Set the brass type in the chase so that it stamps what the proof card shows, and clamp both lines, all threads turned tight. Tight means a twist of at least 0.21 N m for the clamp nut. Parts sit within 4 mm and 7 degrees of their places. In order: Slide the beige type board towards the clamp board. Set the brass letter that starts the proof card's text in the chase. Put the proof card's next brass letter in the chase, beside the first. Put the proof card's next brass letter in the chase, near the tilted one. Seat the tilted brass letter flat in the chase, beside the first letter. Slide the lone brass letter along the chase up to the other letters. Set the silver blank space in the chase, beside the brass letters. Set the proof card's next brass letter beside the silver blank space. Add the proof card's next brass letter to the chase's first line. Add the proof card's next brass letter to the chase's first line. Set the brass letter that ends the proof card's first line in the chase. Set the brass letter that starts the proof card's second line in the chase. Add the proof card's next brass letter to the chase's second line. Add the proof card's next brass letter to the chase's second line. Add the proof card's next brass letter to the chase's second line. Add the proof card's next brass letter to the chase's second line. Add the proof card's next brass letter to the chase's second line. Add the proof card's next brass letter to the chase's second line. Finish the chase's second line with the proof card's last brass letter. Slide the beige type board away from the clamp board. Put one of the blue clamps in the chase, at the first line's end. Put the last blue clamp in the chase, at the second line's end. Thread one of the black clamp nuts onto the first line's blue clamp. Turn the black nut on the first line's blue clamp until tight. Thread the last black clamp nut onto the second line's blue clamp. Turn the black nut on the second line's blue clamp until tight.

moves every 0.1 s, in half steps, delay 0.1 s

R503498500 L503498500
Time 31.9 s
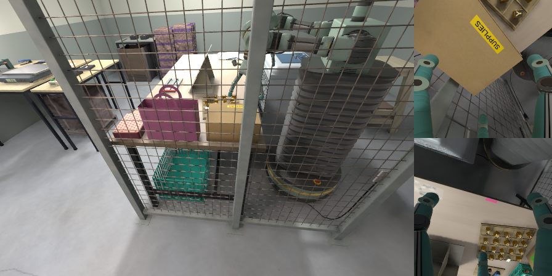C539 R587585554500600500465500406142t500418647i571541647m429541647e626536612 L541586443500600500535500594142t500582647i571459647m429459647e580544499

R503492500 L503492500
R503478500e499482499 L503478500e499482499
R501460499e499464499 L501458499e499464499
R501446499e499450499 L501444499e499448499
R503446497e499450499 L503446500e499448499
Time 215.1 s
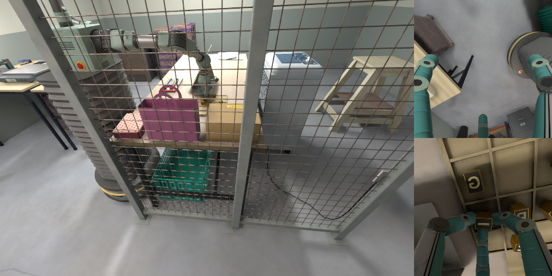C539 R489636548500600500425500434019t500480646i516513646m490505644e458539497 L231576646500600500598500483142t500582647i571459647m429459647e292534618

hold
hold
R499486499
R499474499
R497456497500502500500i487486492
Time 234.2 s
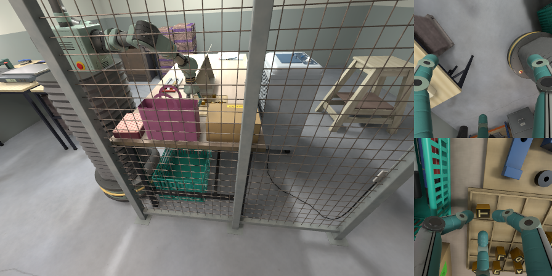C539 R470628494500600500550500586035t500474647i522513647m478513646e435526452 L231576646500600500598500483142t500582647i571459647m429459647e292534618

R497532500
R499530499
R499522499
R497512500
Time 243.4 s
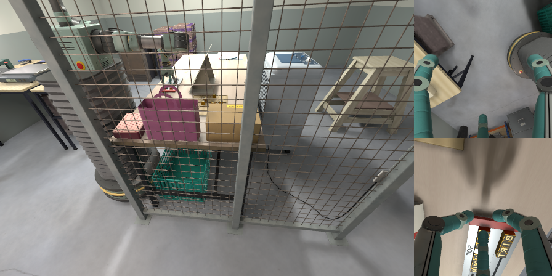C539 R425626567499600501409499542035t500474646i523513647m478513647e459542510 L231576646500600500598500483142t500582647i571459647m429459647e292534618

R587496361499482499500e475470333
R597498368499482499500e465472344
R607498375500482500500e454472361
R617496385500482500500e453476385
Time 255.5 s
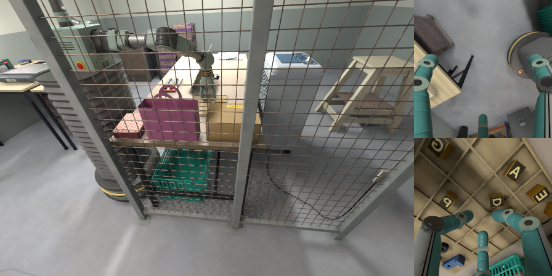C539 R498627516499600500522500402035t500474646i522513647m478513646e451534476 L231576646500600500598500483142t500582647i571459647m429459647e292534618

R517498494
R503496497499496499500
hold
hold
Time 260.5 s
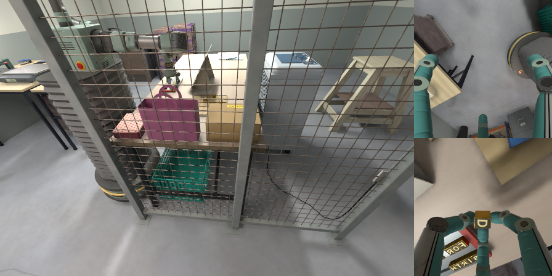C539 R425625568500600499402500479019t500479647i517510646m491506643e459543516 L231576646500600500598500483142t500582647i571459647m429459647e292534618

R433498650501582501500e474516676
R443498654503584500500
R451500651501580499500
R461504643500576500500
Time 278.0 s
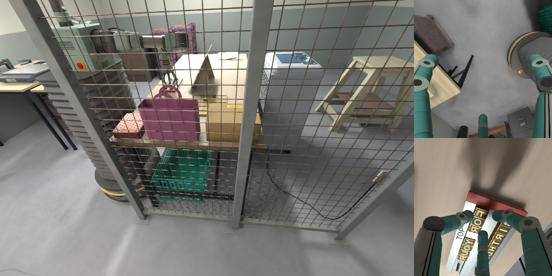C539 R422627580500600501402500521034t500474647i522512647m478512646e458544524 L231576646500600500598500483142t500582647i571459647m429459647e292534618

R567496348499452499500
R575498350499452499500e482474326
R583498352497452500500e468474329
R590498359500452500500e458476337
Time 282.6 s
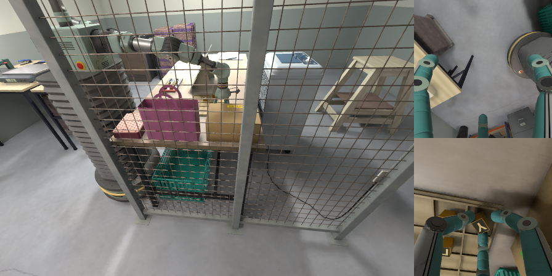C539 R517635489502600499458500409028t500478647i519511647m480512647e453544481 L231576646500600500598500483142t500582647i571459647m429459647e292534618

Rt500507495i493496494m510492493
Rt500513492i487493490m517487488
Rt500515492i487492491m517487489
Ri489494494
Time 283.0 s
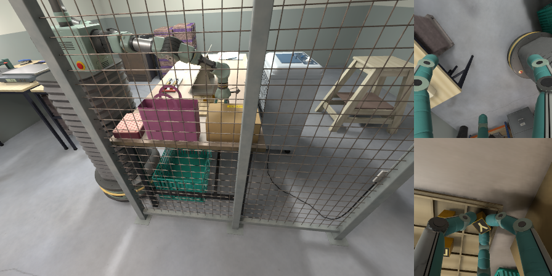C539 R517635488502600499458500409020t500480646i511506643m483512646e453544481 L231576646500600500598500483142t500582647i571459647m429459647e292534618

Rt500509495i496498498m509489494
Rt500509496
hold
hold
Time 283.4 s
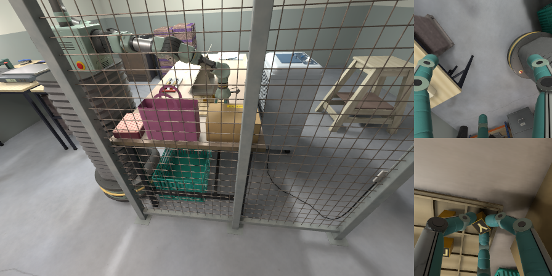C539 R517635488502600499458500409020t500480646i511506643m483512646e453544481 L231576646500600500598500483142t500582647i571459647m429459647e292534618

R496486499
R496476499
R496458499m509488494
R494448503500498500500
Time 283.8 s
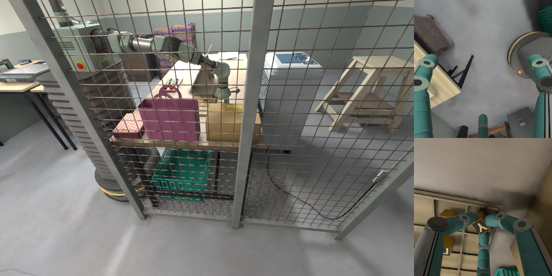C539 R517633488502600499458500409020t500479646i511506643m483512646e453542480 L231576646500600500598500483142t500582647i571459647m429459647e292534618

R479448519500490500500t500511495i495498498m510487493
R461458540500480500500t500513494i493497497m512486492e485466466
R433472572501464501500t500514493i491496495m514485490e481464462
R408484595501450501500t500515493i491495495m515485490e481466465
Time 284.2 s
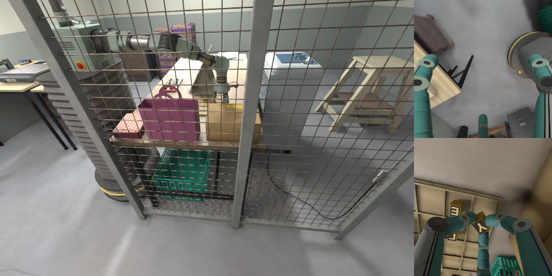C539 R513626492502600499464500407020t500479646i511506643m482511646e450536474 L231576646500600500598500483142t500582647i571459647m429459647e292534618

R389492609500440503500e484470473
R376494614499434501500e490474485
R369494612500434500500e494480492
R366496610501434501500e500484503
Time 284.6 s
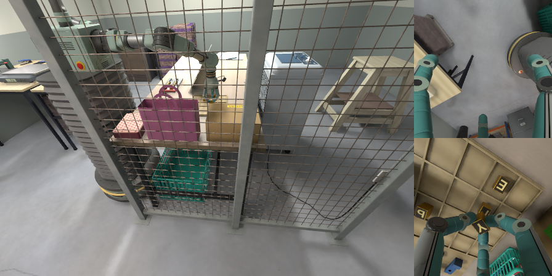C539 R495625510502600499498499400019t500480646i510506643m482511646e448531470 L231576646500600500598500483142t500582647i571459647m429459647e292534618

R364496605501434501500i492496496m515484489e507490515
R363498604500434503500e516500529
R363496604500434503500
R362496605500434503500
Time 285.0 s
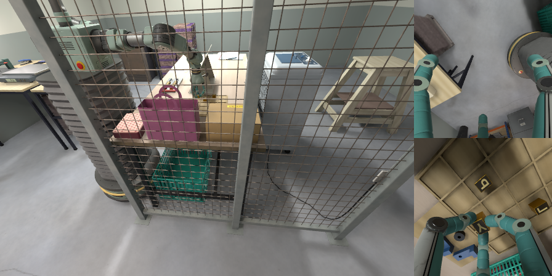C539 R472625528502600500536499407019t500479646i510506643m482511646e449530473 L231576646500600500598500483142t500582647i571459647m429459647e292534618

R364496605500434503500
R366496607501434501500i493496496m514483489
R370496611501434501500
R374498615501434501500
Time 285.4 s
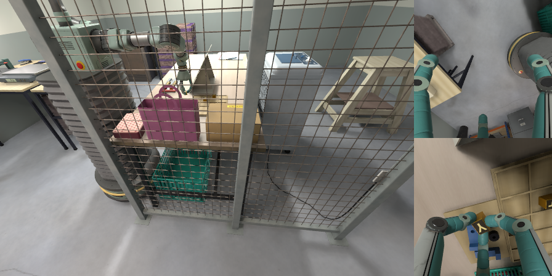C539 R449625546501600500569499428019t500479646i510506643m482510646e455533487 L231576646500600500598500483142t500582647i571459647m429459647e292534618

R380498623501434501500
R387498628501434501500
R396496636501434501500
R405494642501434501500e496556671
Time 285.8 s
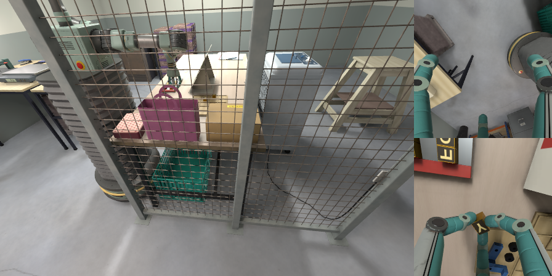C539 R429625567500600501591500460019t500479646i510506643m481510645e459544511 L231576646500600500598500483142t500582647i571459647m429459647e292534618

R417496648501436501500e481546674
R429496654503436500500i494496497m515483489e469530673
R443496659503434500500e457522665
R456498661503434500500
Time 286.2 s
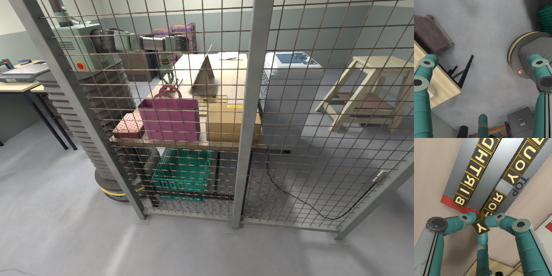C539 R416625593499600501600501496019t500479646i510506643m481510645e455550539 L231576646500600500598500483142t500582647i571459647m429459647e292534618

R470502655503438500500
R481506640503444500500
R489506603503458500500
R494502567503474500500i495496497
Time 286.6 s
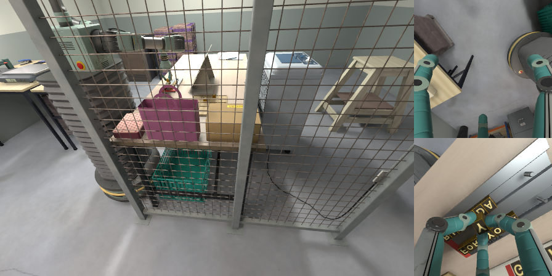C539 R410627618498600501595501532019t500479646i510506643m481510645e445551560 L231576646500600500598500483142t500582647i571459647m429459647e293534618

R498500528501488499500
hold
hold
hold
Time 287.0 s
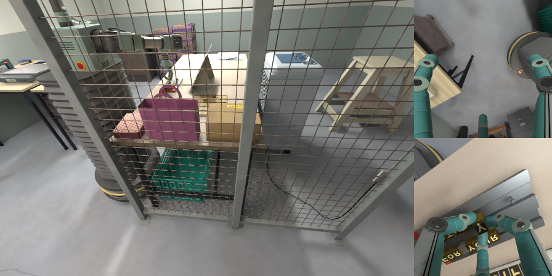C539 R410627624499600501592501539019t500479646i510506643m481510645e444551563 L231576646500600500598500483142t500582647i571459647m429459647e293534618

Ri496496498
hold
hold
hold
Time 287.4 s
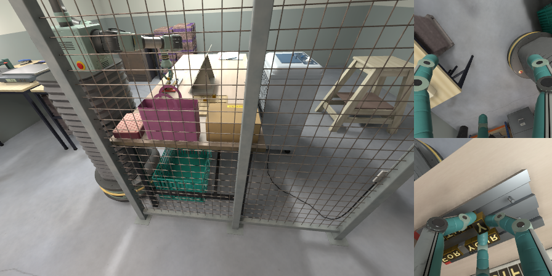C539 R410627624499600502592500539020t500479646i510506643m481510645e444551563 L231576646500600500598500483142t500582647i571459647m429459647e292534618

R500496497
hold
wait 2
R501504499
R503512500500498500500
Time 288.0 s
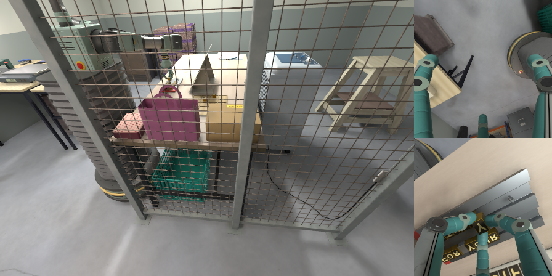C539 R410627624499600502592500539020t500479646i510506643m481510645e444551563 L231576646500600500598500483142t500582647i571459647m429459647e292534618

R503522500
R500526500t499515493i497497498m516483488
R499526499
R497520497
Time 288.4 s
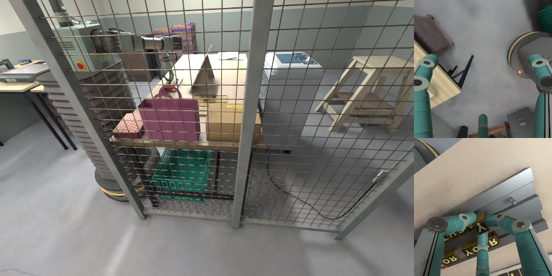C539 R411632625499600501592501540020t500479646i510506643m482510645e443554563 L231576646500600500598500483142t500582647i571459647m429459647e292534618

R497512497
R497506494
R498504493
R500502492t499512494i498498498m511487492
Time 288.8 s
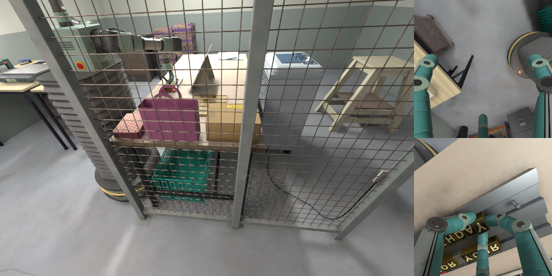C539 R411634624499600502592501540020t500479646i511505643m482510645e443555563 L231576646500600500598500483142t500582647i571459647m429459647e292534618

Rt500504499i499499500m504495498
Rt500499500i501500500m499500500
Rt500498500i502501500m498501500
Rt500497500i503502500m498501500
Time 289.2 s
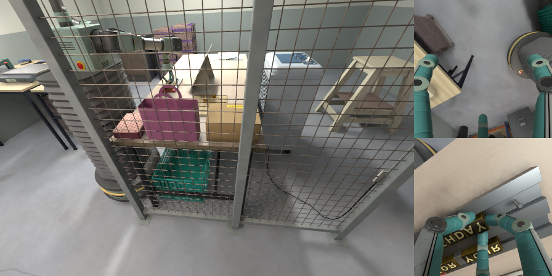C539 R411634624499600502592501540024t500476646i512506644m480511646e443555563 L231576646500600500598500483142t500582647i571459647m429459647e292534618

hold
Ri501501500
Rt500500499m501499499
Rm501499500
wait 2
R497484497
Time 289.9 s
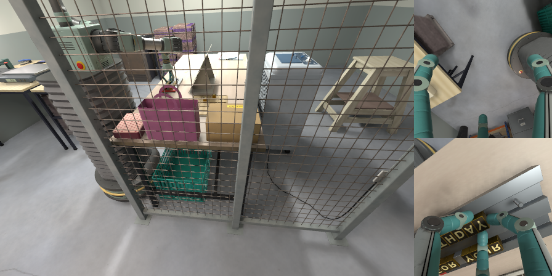C539 R411634624499600502592501540026t500474646i514507644m480511645e443555563 L231576646500600500598500483142t500582647i571459647m429459647e292534618

R497470497i501500500
R497444497
R501428493i501501501m500501500
R511430477500504500500t500500501i506504502m498502501
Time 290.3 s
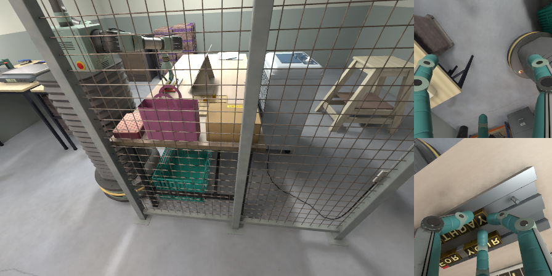C539 R411627623499600502592500540027t500474646i515507644m480511645e444551562 L231576646500600500598500483142t500582647i571459647m429459647e292534618

R522444452500506500500i507505502
R538468415499512499500t500499501m498502501
R551482382499516499500i504503501m498501500
R557494355497520500500
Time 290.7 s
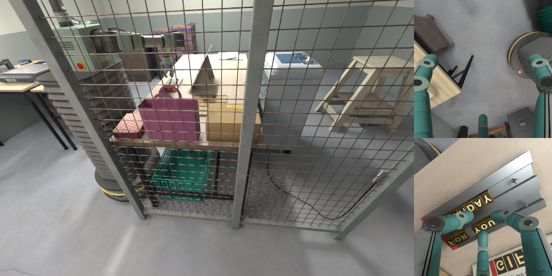C539 R417620612499600502594500535034t500474647i521512646m478513646e451547550 L231576646500600499598500483142t500582647i571459647m429459647e292534618

R554498344499520501500
R550498339500520500500i501501501
R547498339499520499500
R547496339499520499500
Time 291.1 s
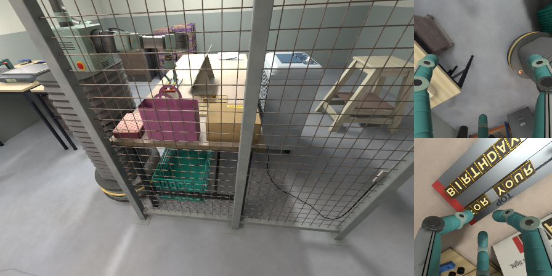C539 R426620586499600502597500524037t500474647i523513647m477513646e458544524 L231576646500600500598500483142t500582647i571459647m429459647e292534618

R551496341497522500500
R557496344497522500500
R566498346497522500500
R576498353499520499500
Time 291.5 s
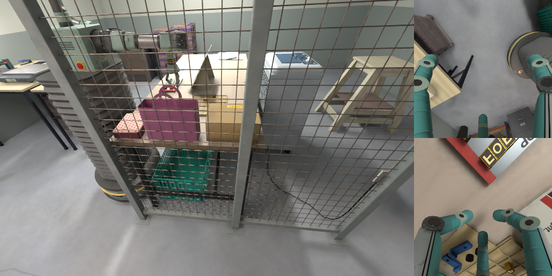C539 R436620559500600501599500511037t500474647i523513647m477513646e457538495 L231576646500600500598500483142t500582647i571459647m429459647e292534618

R587496359500520500500e453458359
R601496370500520500500e450468382
R611498382500520500500e453474402
R619500401499520499500e465484435
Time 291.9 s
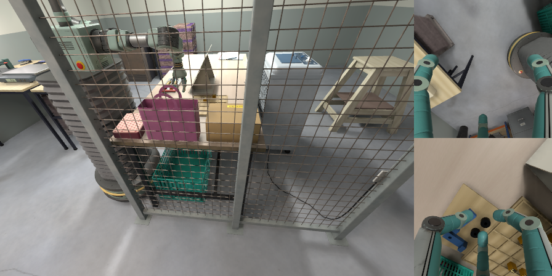C539 R453620537500600501600500499037t500474647i523513647m477513646e449531473 L231576646500600500598500483142t500582647i571459647m429459647e292534618

R615500419499518499500e478492462
R588500446499514499500
R555498467
R524498484
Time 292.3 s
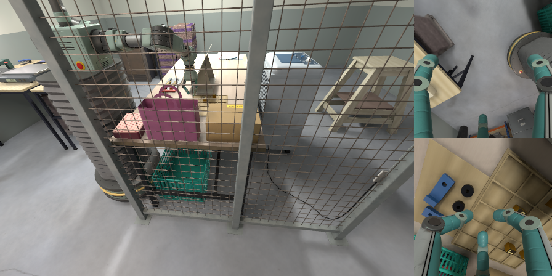C539 R470621526500600500600500490037t500474647i523513647m477513646e446530467 L231576646500600500598500483142t500582647i571459647m429459647e292534618

hold
R500496497
R499496499
hold
hold
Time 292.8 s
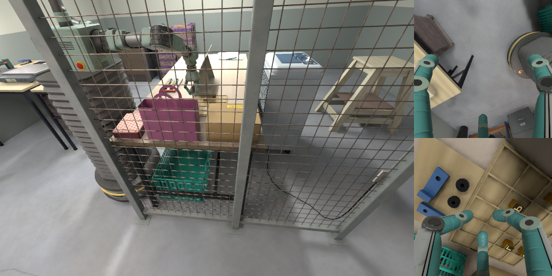C539 R471621525500600500600500490037t500474647i523513647m477513646e446530467 L231576646500600500598500483142t500582647i571459647m429459647e292534618

R503512500
R508526500
R513540501
R514542500
R508544500
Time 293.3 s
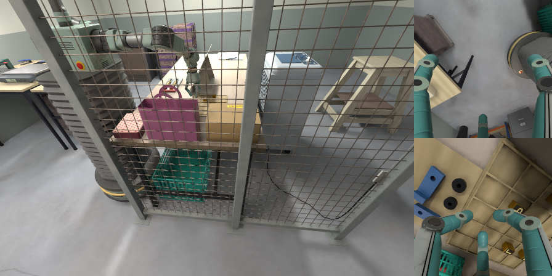C539 R473626526500600500600500490037t500474647i523513647m477513646e448532470 L231576646500600500598500483142t500582647i571459647m429459647e292534618

R504544499
R499542499e512520520
R499536499e510520518
R497526500
